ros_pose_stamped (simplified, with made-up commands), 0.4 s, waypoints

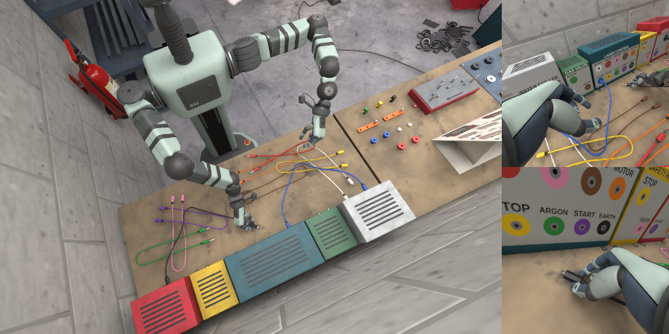R 584 -31 12, 45 38 -81, 69 -72 5, 5, tips 14 26 105, 13 52 106, 5 36 62, -8 34 55. L 413 293 251, -5 -58 -81, -100 9 -1, 12, tips 13 -22 104, 13 -57 105, 6 -36 62, -8 -34 55. Base. Camera 732 -5 1092, -35 8 -93, 41 91 -8
right_pose: {position: {x: 0.5840, y: -0.0305, z: 0.0123}, orientation: {x: -0.879, y: -0.363, z: -0.295, w: 0.096}}
right_gripper: {position: 0.0055}
right_thumb: {thumb_x: 0.0139, thumb_y: 0.0259, thumb_z: 0.1045}
right_index: {index_x: 0.0133, index_y: 0.0517, index_z: 0.1058}
right_middle: {middle_x: 0.0051, middle_y: 0.0362, middle_z: 0.0625}
right_ring: {ring_x: -0.0084, ring_y: 0.0338, ring_z: 0.0554}
left_pose: {position: {x: 0.4125, y: 0.2928, z: 0.2513}, orientation: {x: 0.642, y: -0.703, z: 0.210, w: 0.224}}
left_gripper: {position: 0.0124}
left_thumb: {thumb_x: 0.0132, thumb_y: -0.0216, thumb_z: 0.1044}
left_index: {index_x: 0.0129, index_y: -0.0570, index_z: 0.1052}
left_middle: {middle_x: 0.0057, middle_y: -0.0361, middle_z: 0.0618}
left_ring: {ring_x: -0.0081, ring_y: -0.0336, ring_z: 0.0552}
base: {forward: 0.0000, left: 0.0000, turn_left: 0.000}

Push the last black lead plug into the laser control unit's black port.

right_pose: {position: {x: 0.5848, y: -0.0310, z: 0.0387}, orientation: {x: -0.879, y: -0.359, z: -0.298, w: 0.099}}
right_gripper: {position: 0.0000}
right_thumb: {thumb_x: 0.0147, thumb_y: 0.0377, thumb_z: 0.1005}
right_index: {index_x: 0.0154, index_y: 0.0397, index_z: 0.1015}
right_middle: {middle_x: 0.0051, middle_y: 0.0362, middle_z: 0.0595}
right_ring: {ring_x: -0.0084, ring_y: 0.0338, ring_z: 0.0524}
left_pose: {position: {x: 0.4125, y: 0.2921, z: 0.2515}, orientation: {x: 0.642, y: -0.703, z: 0.208, w: 0.225}}
left_gripper: {position: 0.0130}
left_thumb: {thumb_x: 0.0131, thumb_y: -0.0209, thumb_z: 0.1043}
left_index: {index_x: 0.0129, index_y: -0.0571, index_z: 0.1048}
left_middle: {middle_x: 0.0057, middle_y: -0.0361, middle_z: 0.0619}
left_ring: {ring_x: -0.0082, ring_y: -0.0336, ring_z: 0.0553}
base: {forward: 0.0002, left: 0.0000, turn_left: 0.000}
